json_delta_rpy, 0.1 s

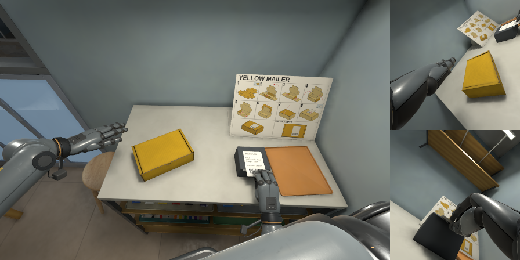R 330 -331 80, 86 -30 -42, 40 -13 91, 0, tips 17 39 123, 24 54 123, 6 54 125, -13 52 122. L 542 182 167, 15 -22 -97, -59 77 -26, 28, tips 59 -103 74, 33 -142 96, 6 -153 101, -21 -141 101. Base. Head -17 50. Camera 124 -22 693, 61 -19 -77, -29 -96 0

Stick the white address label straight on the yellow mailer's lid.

{"right": {"position": {"x": -4.6, "y": 1.4, "z": 1.6}, "index": {"index_x": 0.0, "index_y": -1.1, "index_z": 0.3}, "ring": {"ring_x": 0.0, "ring_y": -1.3, "ring_z": -0.3}}}
